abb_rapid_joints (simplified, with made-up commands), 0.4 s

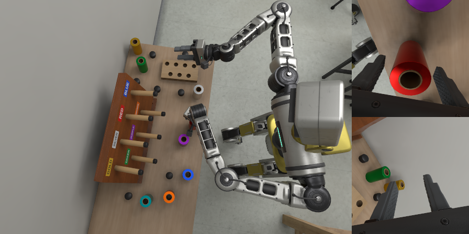R joints 89 104 -90 138 22 -53 -2, 437 -425 294, 91 -27 -30, 23 -27 93, 42. L joints 78 -15 -91 66 79 -88 128, 392 -153 76, 0 0 -100, 73 -68 0, 78. Torso joints 405. Base. Camera 512 81 1228, -3 -23 -97, -99 13 0
T_ROB_R: MoveAbsJ [89.4,103.9,-89.7,138.4,22.1,-52.7,-2.5], v10, fine, tool0;
T_ROB_R: g_MoveTo 41.8;
T_ROB_L: MoveAbsJ [78.4,-14.8,-90.7,65.7,78.9,-87.6,127.5], v10, fine, tool0;
T_ROB_L: g_MoveTo 78.0;
Set_torso [405.4];
Set_base [0.0,0.0,0.0];

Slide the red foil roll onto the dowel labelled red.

T_ROB_R: MoveAbsJ [89.4,103.9,-90.0,138.4,21.7,-52.7,-2.2], v10, fine, tool0;
T_ROB_L: MoveAbsJ [77.4,-14.9,-92.8,64.7,78.7,-85.3,127.2], v40, fine, tool0;
Set_torso [406.5];
